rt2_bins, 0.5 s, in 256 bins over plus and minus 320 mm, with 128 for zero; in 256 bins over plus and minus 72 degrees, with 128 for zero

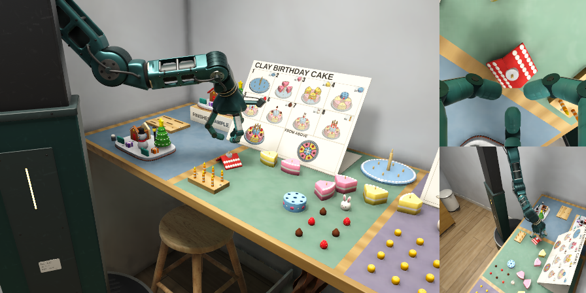R 6 -513 80, 0 0 -100, -63 78 0, 28, tips 0 -22 136, 19 11 136, -19 11 136. Base. Camera -927 -189 498, 87 -27 -41, -30 -95 0

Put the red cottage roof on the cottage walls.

0 128 128 108 128 128 128 207 128 128 128 128 128 128 128 128 128 128 128 128
